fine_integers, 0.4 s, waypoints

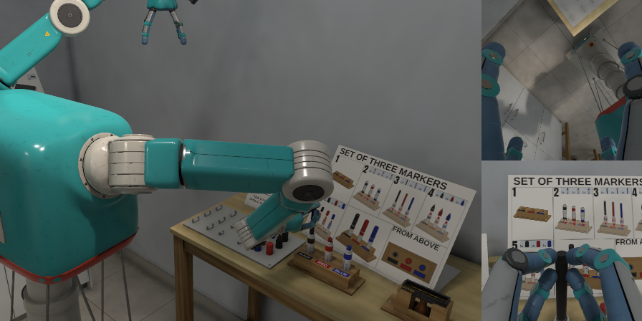R 509 -433 183, 96 -29 -1, -21 -68 -70, 16, tips 0 -15 123, 15 0 122, 0 15 123, -15 0 123. L 476 51 578, 0 0 -100, 0 -100 0, 126, tips 0 73 123, 73 0 123, 0 -73 123, -73 0 123. Base. Camera -488 -851 751, 77 51 -38, 56 -83 3
50907,-43298,18293,-17403,10288,-19391,1612,0,-1501,12309,1477,0,12237,0,1451,12285,-1507,0,12280,47579,5068,57832,31408,-3,-12,12610,0,7272,12312,7280,0,12308,0,-7279,12309,-7280,0,12308,0,0,0

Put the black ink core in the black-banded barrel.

50896,-43307,15833,-17408,10287,-19388,142,0,-951,12037,1064,-100,12043,-100,937,12073,-924,-100,12001,47599,5061,57824,31404,-3,0,12610,0,7273,12311,7280,0,12308,0,-7279,12309,-7280,0,12308,-23,-1,0
